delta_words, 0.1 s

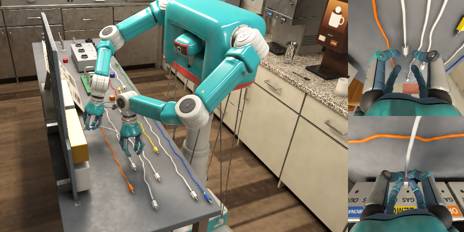R -321 814 1196, -22 97 -11, -34 -18 -92, 13, tips 0 -10 121, 11 0 122, 0 16 122, -16 0 122. L -116 809 1025, 11 97 -22, 38 17 91, 37, tips 0 25 123, 25 0 123, 0 -25 123, -25 0 123. Base. Camera 881, 3 52 85, 100 -6 0

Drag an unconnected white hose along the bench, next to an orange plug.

R left 4 up 1 near 4 tipright 1 close 13t500515490i475500483m500474483r526500483 L left 1 down 7 close 1t500500500i500500500m500500500r500500500 B500500500
